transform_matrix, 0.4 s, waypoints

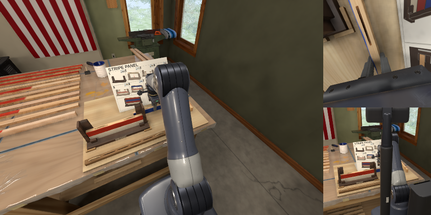R 588 -69 37, 0 0 -100, 100 1 0, 18. Base. Camera 17 121 628, 66 -28 -70, -39 -92 0
matrix: -0.011 1.000 -0.001 0.588 1.000 0.011 0.003 -0.069 0.003 -0.001 -1.000 0.037; gripper: 0.018
base: 0.000 0.000 0.000

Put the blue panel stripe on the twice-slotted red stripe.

matrix: -0.011 1.000 -0.001 0.587 1.000 0.011 0.003 -0.068 0.003 -0.001 -1.000 0.080; gripper: 0.001
